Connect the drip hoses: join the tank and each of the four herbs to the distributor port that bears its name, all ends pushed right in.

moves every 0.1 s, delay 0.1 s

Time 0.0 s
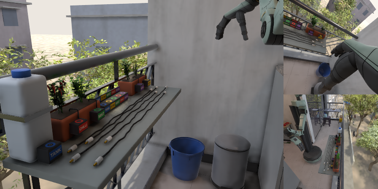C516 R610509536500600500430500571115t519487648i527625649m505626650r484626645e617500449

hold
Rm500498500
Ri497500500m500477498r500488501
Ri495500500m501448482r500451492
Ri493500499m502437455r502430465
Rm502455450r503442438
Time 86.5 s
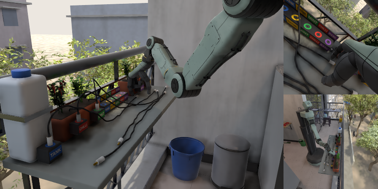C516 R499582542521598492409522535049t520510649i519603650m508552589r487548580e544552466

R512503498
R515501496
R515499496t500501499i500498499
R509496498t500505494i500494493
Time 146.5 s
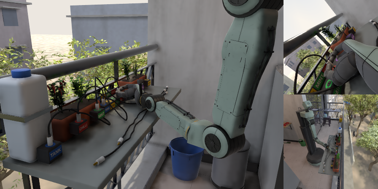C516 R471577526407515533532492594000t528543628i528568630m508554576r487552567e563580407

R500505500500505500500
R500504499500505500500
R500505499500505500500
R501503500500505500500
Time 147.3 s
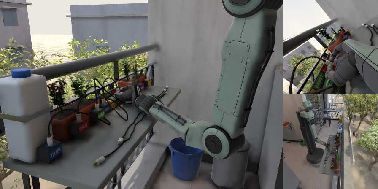C516 R470578526411515543543492590000t524544628i527569630m508554576r487552567e562580407

hold
hold
hold
R500502500
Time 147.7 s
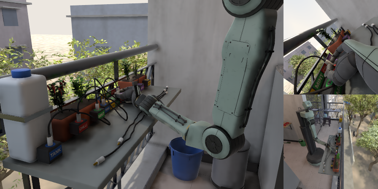C516 R470578526411515543543492590000t526543628i525568630m508554576r487552567e562580407

hold
hold
hold
hold
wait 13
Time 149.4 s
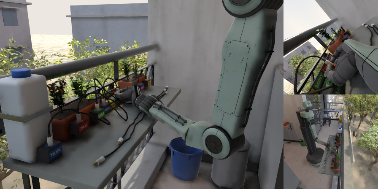C516 R470578526411515543543492590000t526543628i525568630m508554576r487552567e562580407

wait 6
Rt501513494i502488493
Rt501505498i501495498
Rt500499500i501500500
R501501500i500501500
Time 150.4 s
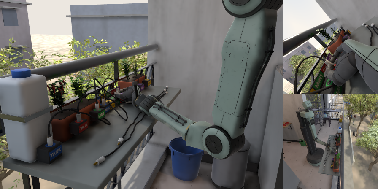C516 R470578526411515543543492590000t527543629i525568630m508554576r487552567e562580407

hold
Rt499499500i499501500
R500499501t500498500i500502500
Ri500502499
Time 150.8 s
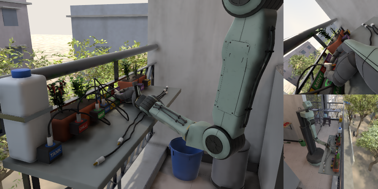C516 R471579526411516543543492590001t526541628i524570631m508554576r487552567e563580406

hold
Rt500500499
hold
R499497500499500501500
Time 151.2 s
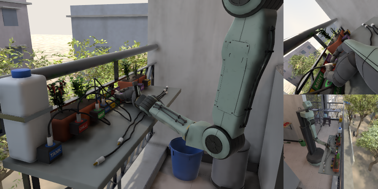C516 R471578526411515543543492590003t526540628i524572630m508554576r487552567e562580407

R499493501498500501500
R498489501497500502500
R497486501497500502500t496500501i500500501m500498514r500497513
R497488501497500501500t496504501i500497501
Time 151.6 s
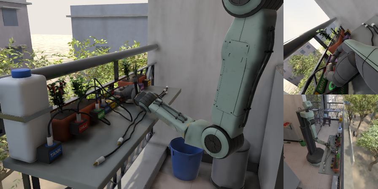C516 R470575526411515543543496590003t526540627i524572630m508554576r487552567e562580407

R498492501497500501500i500496501r500498510
R499496501498500501500t499504500i500495500
Rt500503500i501495500
R500501500t500503500i501495500
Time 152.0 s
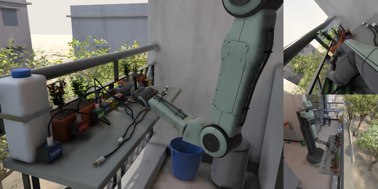C516 R469572527411515542543500590000t522544628i525568631m508552589r487548580e561580408

R500503500t500503500i501495500
R500505500t500504500i500495499
R500507500t500504500i500495499
R500510500t500504500
